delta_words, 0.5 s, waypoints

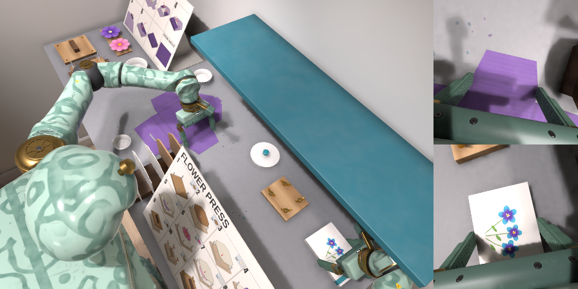R 387 853 202, -22 91 36, 86 0 52, 104. L -22 854 606, 21 94 -27, -78 0 -63, 110. Base. Camera 870, 4 83 55, 100 -5 0

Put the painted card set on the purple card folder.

R left 36 up 20 near 29 tipaway 0 close 9 L left 21 down 3 away 13 cw 4 open 1 B500500500
